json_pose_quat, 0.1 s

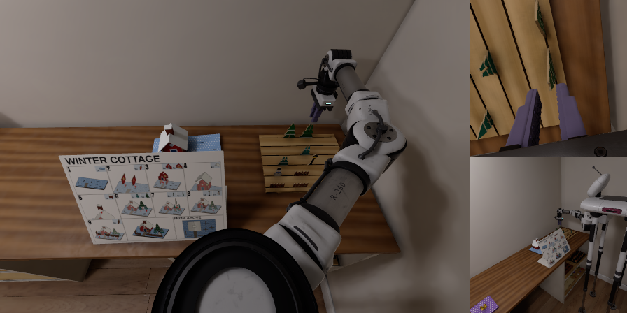R 846 -315 135, -1 1 -100, 100 1 -1, 18. Base. Head 0 53. Camera 244 0 665, 61 0 -80, 0 -100 0
{"arm": {"position": [0.846, -0.315, 0.135], "rotation": [0.005, -0.703, -0.712, 0.001], "gripper": 0.018}, "base": [0.000, 0.000, 0.000], "head": [-0.001, 0.920]}

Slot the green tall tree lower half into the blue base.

{"arm": {"position": [0.848, -0.317, 0.127], "rotation": [0.005, -0.703, -0.711, 0.001]}}
